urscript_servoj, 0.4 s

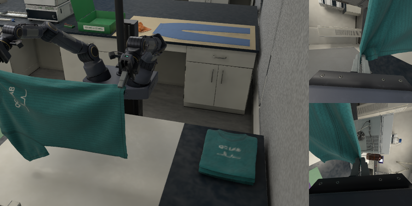R joints 8 45 34 32 -49 44 -85, 796 -301 539, 90 -1 -43, 43 0 90, 3. L joints 11 46 38 31 -51 46 -88, 795 316 538, 90 0 -43, -43 1 -90, 3. Torso joints 572. Base. Camera 1791 718 1128, -82 -22 -53, -26 97 0
servoj([0.1442, 0.7816, 0.5859, 0.5599, -0.8628, 0.7722, -1.4917]) # right
rq_move(247) # right
servoj([0.1872, 0.7951, 0.6706, 0.5359, -0.8913, 0.7949, -1.5386]) # left
rq_move(248) # left
set_torso([0.572])
set_base([0.000, 0.000, 0.0000])

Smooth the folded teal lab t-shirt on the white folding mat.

servoj([0.1449, 0.7805, 0.5853, 0.5624, -0.8635, 0.7688, -1.4895]) # right
rq_move(250) # right
servoj([0.1884, 0.7940, 0.6703, 0.5387, -0.8918, 0.7912, -1.5371]) # left
rq_move(253) # left
